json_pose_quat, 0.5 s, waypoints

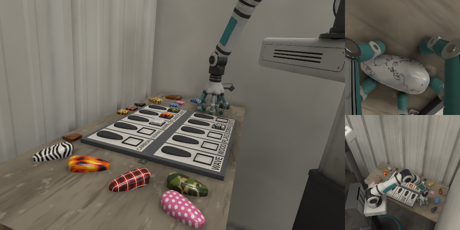R 599 123 15, 0 0 -100, -54 84 0, 89, tips 0 -53 146, 50 -16 146, 31 42 146, -31 42 146, -50 -16 146. Base. Camera -426 639 330, 91 -28 -31, -26 -96 9
{"arm": {"position": [0.599, 0.123, 0.015], "rotation": [0.000, 0.280, -0.960, 0.002], "gripper": 0.089, "thumb": [0.000, -0.053, 0.146], "index": [0.050, -0.016, 0.146], "middle": [0.031, 0.042, 0.146], "ring": [-0.031, 0.042, 0.146], "little": [-0.050, -0.016, 0.146]}, "base": [0.000, 0.000, 0.000]}

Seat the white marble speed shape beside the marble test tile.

{"arm": {"gripper": 0.061, "thumb": [0.000, -0.041, 0.146], "index": [0.038, -0.012, 0.146], "middle": [0.023, 0.031, 0.146], "ring": [-0.023, 0.031, 0.146], "little": [-0.037, -0.012, 0.146]}}
